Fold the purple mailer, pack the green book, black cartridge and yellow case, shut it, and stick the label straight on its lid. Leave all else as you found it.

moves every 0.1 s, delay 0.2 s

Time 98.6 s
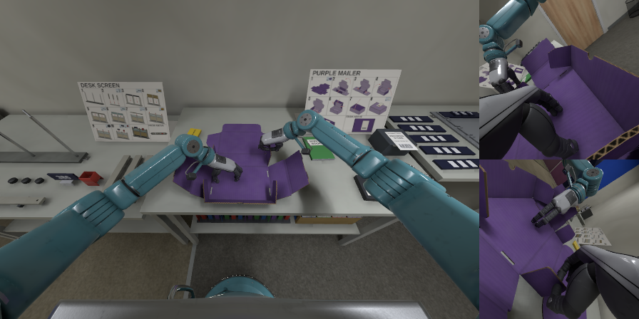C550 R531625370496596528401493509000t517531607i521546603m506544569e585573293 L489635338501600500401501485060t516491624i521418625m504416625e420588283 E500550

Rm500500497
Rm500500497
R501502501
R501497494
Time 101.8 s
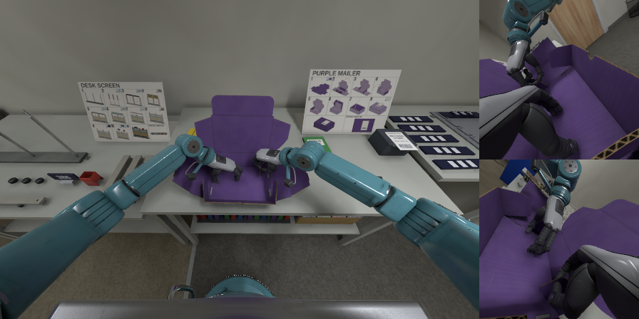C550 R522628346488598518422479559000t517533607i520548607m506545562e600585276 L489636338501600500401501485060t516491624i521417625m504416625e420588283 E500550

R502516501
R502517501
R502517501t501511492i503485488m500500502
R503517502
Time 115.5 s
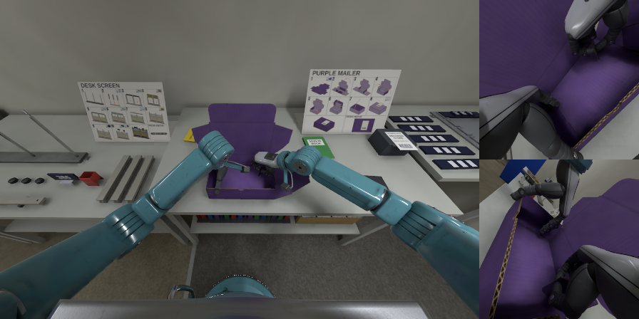C550 R521631346488597521422478558000t516534607i520548607m507546559e599586275 L482625330481594471496470405096t516508623i521398626m506393625e434595280 E500550

L488505500493513502500e483490507
L487506501495513501500e485494503
L486506502495513501500
L486505502496513501500
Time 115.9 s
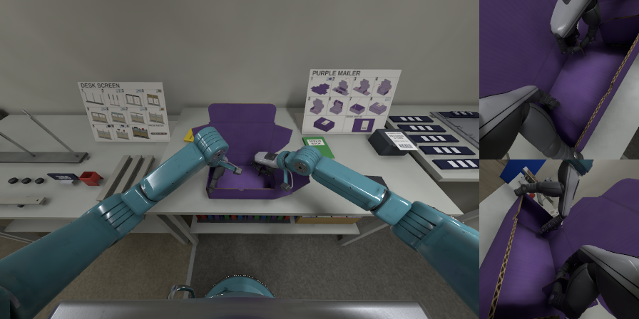C550 R521631347488597521422478558000t516534607i520548607m507546559e599586275 L479625330473592471475464410096t516508623i521398626m502394625e428591283 E500550

L486505502496513501500
L486505502496514500500
L488505503496510501500t495498500m497508502
L492505502497503501500t497500501
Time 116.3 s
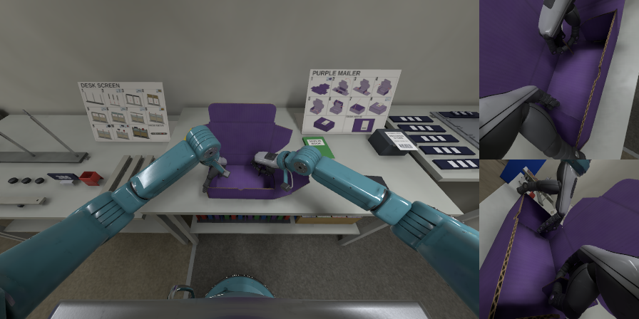C550 R521631347488597521422478558000t516534607i520548607m507546559e599586275 L476625330468591475456462419096t517509623i521398626m500393625e423589283 E500550

Lt499503501m498508502
Lt501504500
hold
Lm499507502
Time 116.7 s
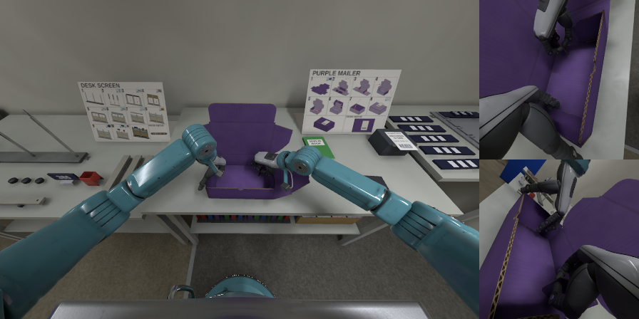C550 R521631346488597521422478558000t516534607i520548607m507546559e599586275 L475625331467591476452462421096t514511623i521398626m500394625e423589283 E500550

L493506501498500501500t500494501i500501500m502507500
L490507503500507499500t500488502i500507500m503510500
L488508504501514497500t500486502i500509500m502512500
L488508504501517495500t500489501m501513501
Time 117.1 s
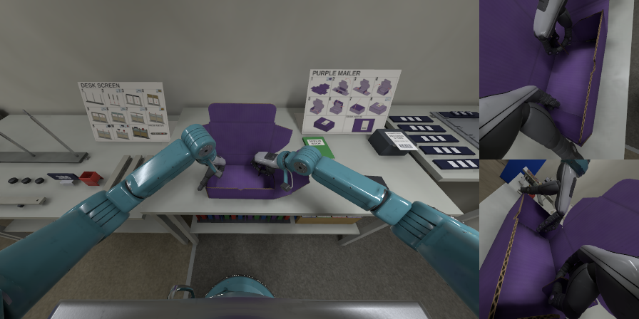C550 R521631346488597521422478558000t516534607i520548607m507546559e599586275 L474625331466592478448463423094t515508624i521402627m503395625e421589283 E500550

L489507505501517495500t500494500i500507499m500513501
L490507506501517494500i500509499m499501500
L491507507500518494500t500499498i500510500m499500500
L491507507500518494500t500493499i500511500
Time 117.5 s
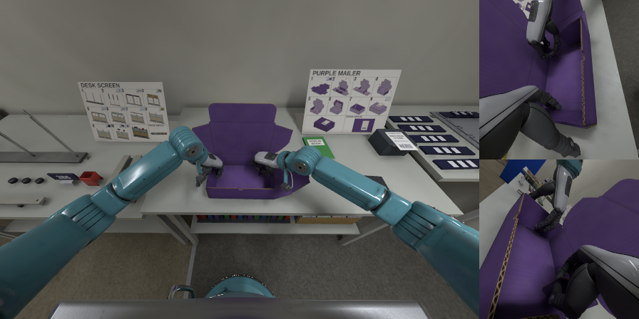C550 R521631346488597521422478558000t516534607i520548607m507546559e599586275 L471627333470595490427470439074t515496625i521412625m505400625e414588280 E500550

L492506508500518494500t500490499i500499500
L493507508500518494500t500490500
L493507509500518494500t500489500
L495506509499518494500t500490500
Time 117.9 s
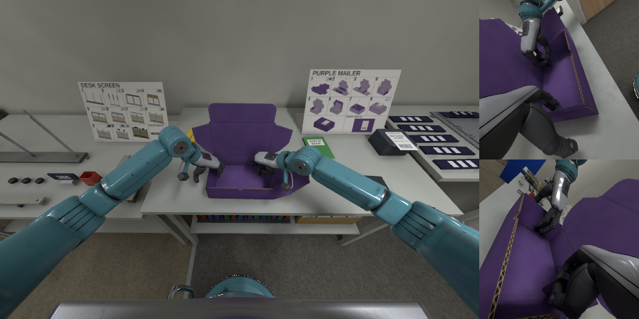C550 R521631347488597521422478558000t516534607i520548607m507546559e599586275 L470628336477597498411478461067t515487624i522412625m504399625e410587279 E500550

L496505509499518493500t500491500
L497505509499518493500t500492500i499502500
L497505508498516493500t500492500
L498505507498513494500t500501499i499505500m500502500
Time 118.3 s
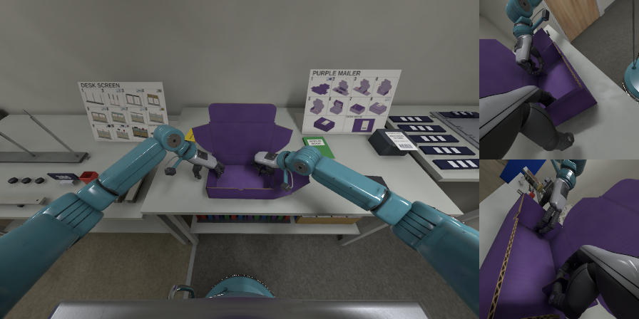C550 R521631347488597521422478558000t516534607i520548607m507546559e599586275 L469630339487599502402487486057t515477624i522410625m504399625e410585281 E500550

L499505506498509494500t501494498i499511501m500506501
L500505504499504494500t501484495i499518500m500510501
L500505503499501495500t502478492i499521498m500511500
L499505502500500496500t501483494i499518498m500507500
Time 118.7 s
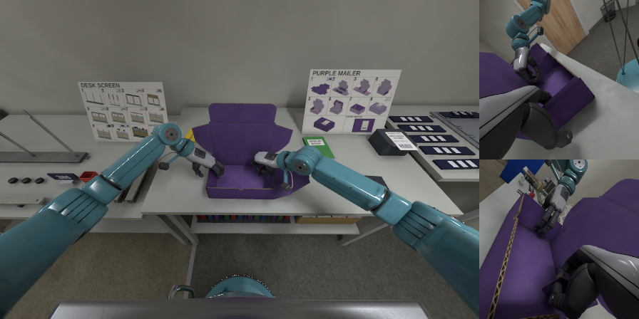C550 R521631346488597521422478558000t516534607i520548607m507546559e599586275 L470631340496600501400496500045t516469623i521415626m504404626e413585282 E500550

L499504502t501486495i500521497m500510499
L498504502i500521497m500509499
L499504503t501493498i500521496m500509498
L499504502t501492498i499521496m500506499
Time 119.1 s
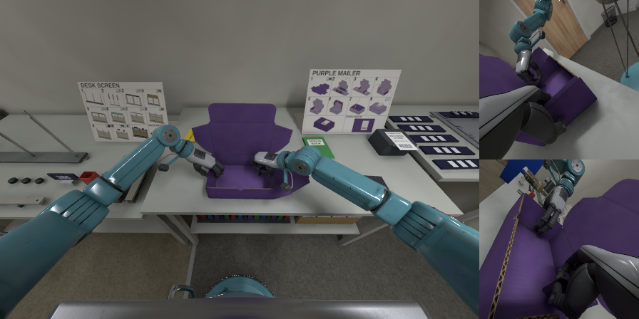C550 R521631346488597521422478558000t516534607i520548607m507546559e599586275 L471632340500600501400500501017t517451617i521423625m504416625e413586282 E500550

L499504502t501490497m500504500
L500505502t501489496i499520495m500503500
Lt501488495i499521495m500503500
L501506502t501487494m500503499
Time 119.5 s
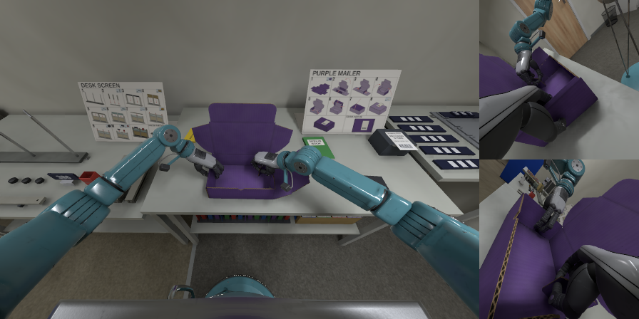C550 R521631347488597521422478558000t516534607i520548607m507546559e599586275 L471632340500600501400500501013t517452619i521425625m504422624e413586282 E500550

L502506502t501486494i499521495
L503506502
L503506502
Lt501484492m500501500
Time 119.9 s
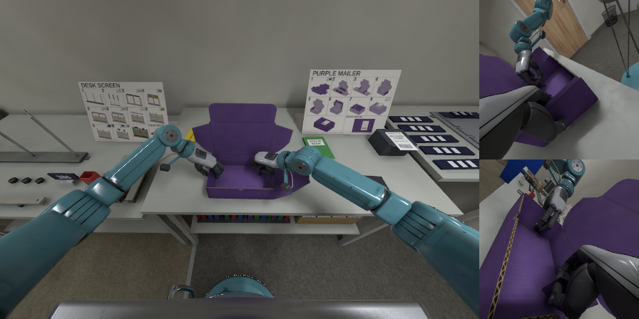C550 R521631347488597521422478558000t516534607i520548607m507546559e599586275 L472632341500600501400500500012t517453619i522427625m504424624e414586282 E500550

hold
hold
hold
hold
Lt502483491i499518495
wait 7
Lt502482491
hold
hold
L503507501
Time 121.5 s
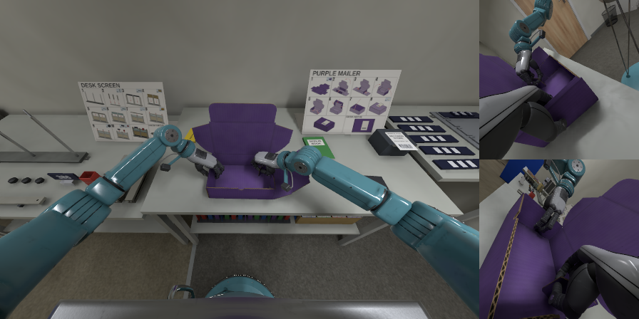C550 R522631347488597521422478558000t516534607i520548607m507546559e599586275 L472632341500600501400500500012t517453620i522427625m504425624e414586282 E500550

hold
hold
Lt502481490i499518496
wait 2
L500506502
L498506502
L498506502
hold
L499506501
hold
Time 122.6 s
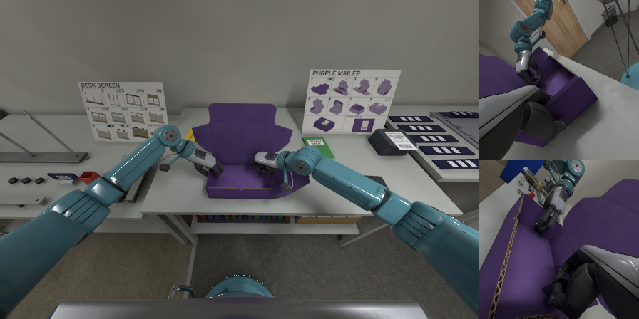C550 R521631347488597521422478558000t516534607i520548607m507546559e599586275 L471632341500600501400500501011t517451619i522426626m504424624e413586282 E500550

hold
R501489500t502506497i502492494m500500502
R502475498t499500500i500499500m500500501
R499457500t500499500i500501500 Lt502482490i499521494m500503500
R499453495497501501500t500498499i500502500m500500499 L500505499
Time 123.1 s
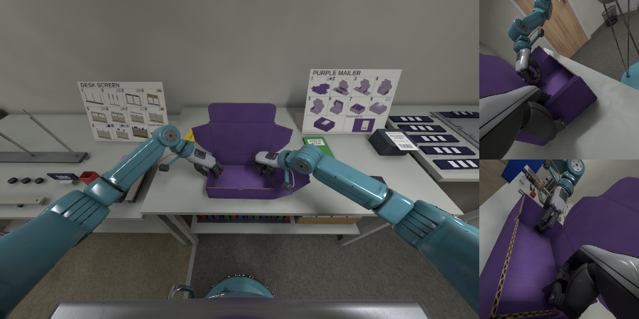C550 R522626345489598518421480558000t516533608i520548608m507546561e600584275 L471632340500600501400500500009t517449618i522427626m504425624e413585281 E500550

R497456488493504498500t500497500i500502500
R495467479488507495500t500497499i499504500m500500501
R493476474486509493500t500493500i498514500m500499505
R493481475486509493500t500488499i498518500m500496508
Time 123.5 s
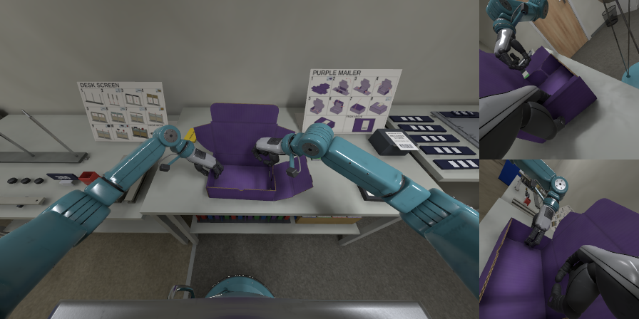C550 R521609340492599510424487564003t516530607i519551608m507546560e601578279 L471632340500600501400500500006t517448618i522428625m504425624e413586281 E500550

R496490484491506495500t500492499i498516499m499499507
Ri499509500m499500506
Rt501501500m500500506
Rt501503500i500501500m500500506
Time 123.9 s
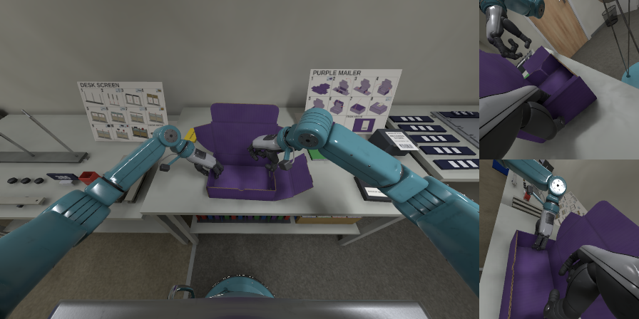C550 R519604332499600498430501571020t516521606i517569608m506544568e598576283 L471632340500600501400500500006t517447618i522428625m504425624e413586281 E500550

Rt501503500
Rt504504501i500503502m500500503
Rt525516503i499520508m499499515
Rt544534496i501549505m498528545
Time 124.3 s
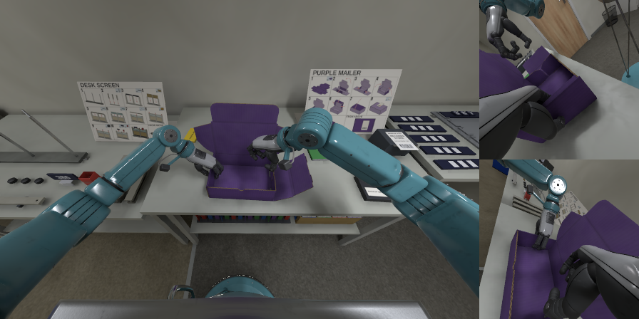C550 R519604332499600498430501571018t517524606i517570608m506543574e598576283 L471632340500600501400500500006t517447618i522428625m504425624e413586281 E500550

Rt546551483i503559494m497581545
Rt525559470i510552482m499602517
Rt500551468i508525486m500581488
Ri507512490 Lt504484491i498521495m500503500
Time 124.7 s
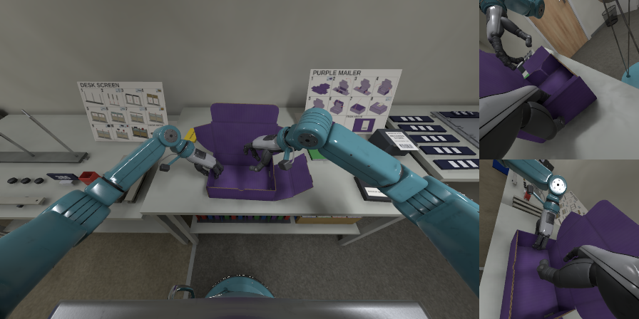C550 R519604332499600498430501571035t570570595i520631608m503611626e598576283 L471632340500600501400500500006t517447617i522428625m504425624e413586281 E500550

Rt492513490i503497502m501509493
Rt498498504i499457519m500478513
Rt498484516i496413503m500420512
Rt487473523i495411466m501396473
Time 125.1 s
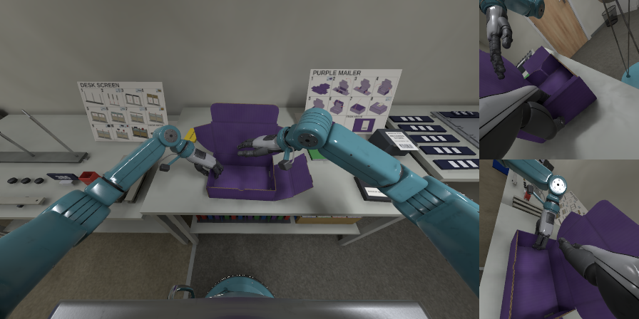C550 R519604332499600498430501571021t561600575i526631607m504643612e598576283 L471632340500600501400500501006t517447618i521428626m504425625e413586281 E500550

Rt475470521i496445448m501420445
Rt477481513i498483461m501467447
Rt487488507
Rt495496501i500500494
